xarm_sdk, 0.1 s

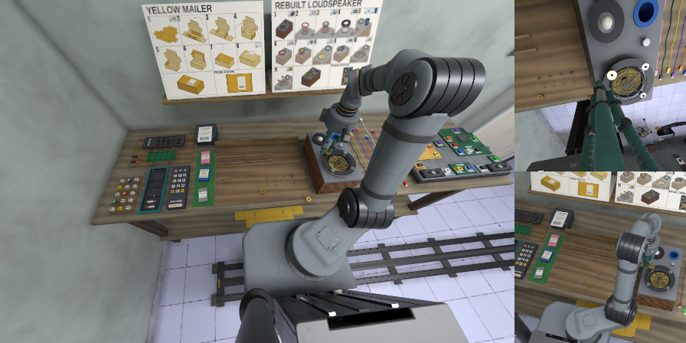R 450 -178 1035, 0 0 -100, 54 -84 0, 22. Base. Camera 9 162 1615, 52 -5 -85, -10 -100 0
arm.set_servo_cartesian([449.6, -178.5, 1034.8, -179.7, 0.0, 32.6])
arm.set_gripper_position(149)
base.move(0.0, 0.0, 0.0)

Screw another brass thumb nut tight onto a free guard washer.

arm.set_servo_cartesian([454.9, -216.2, 1047.8, -179.7, 0.0, 57.6])
arm.set_gripper_position(90)
base.move(0.0, -0.2, 0.0)
